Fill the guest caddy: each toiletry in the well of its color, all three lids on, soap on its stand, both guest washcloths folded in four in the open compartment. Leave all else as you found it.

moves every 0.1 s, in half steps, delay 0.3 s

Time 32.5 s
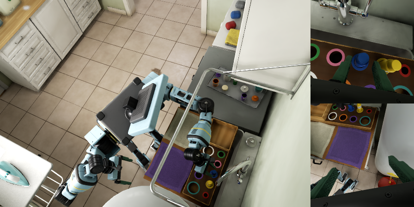C561 R414829324557582500501500400110e326829296 L524881331551582474454500411045e522841418

hold
L500500500
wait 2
L501496512500498500500
L503492527
L505488543500498500500
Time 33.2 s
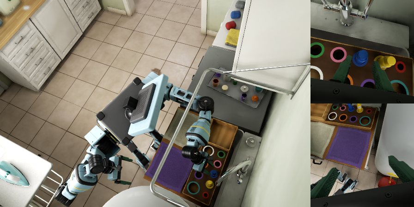C561 R414829324557582500501500400110e326829296 L522876333551582474454500411045e522838418

L508486555500496500500
L508480571500494502500
L510476586500494502500e526484569
L511474594500494500500
L513476600502492500500
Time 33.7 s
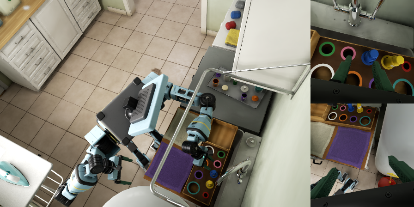C561 R414829324557582501501500400110e326829296 L523874341552582475456500410045e525837425

L517478601502492500500
L521480601500494500500
L523484601500494500500e509496596
L525488601502492500500e503498599
L527492600502492500500e497502600
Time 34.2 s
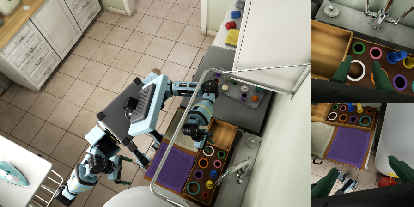C561 R414829324557582501501500400110e326829296 L525868364553582478461500408045e532834447

L531494600502492500500e490506606
L531494598500492500500e482506607
L533498598500492500500
L533500598500494500500
L535500599502494500500
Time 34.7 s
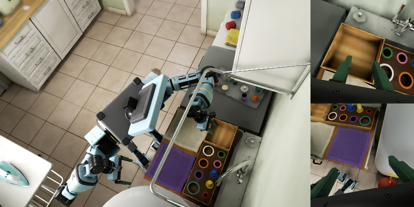C561 R414829324557582501501500400110e326829296 L533864395555582482468500405045e531835475

L535500599502492500500
L535500599500492500500
L535500601500492500500
L533500598500494500500
L535500597500494500500
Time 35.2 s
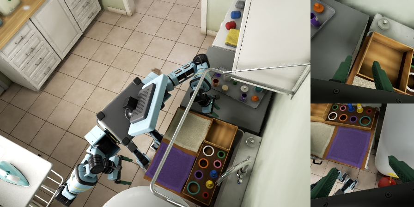C561 R414829324557582501501500400110e326829296 L542864422556582485474500403045e521839504

L535502597502492500500e432518563
L537504599502492500500e436522553
L539506597500492500500
L541508595500492500500
L544514594500492500500
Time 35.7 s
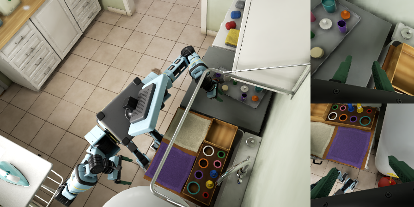C561 R414829324557582501501500400110e326829296 L551864449556582489480500402045e502844526

L548516592500492500500e457514523
L550520588502494500500
L551524580500494498500
L548526574500494498500
L541524563500494500500e491506505
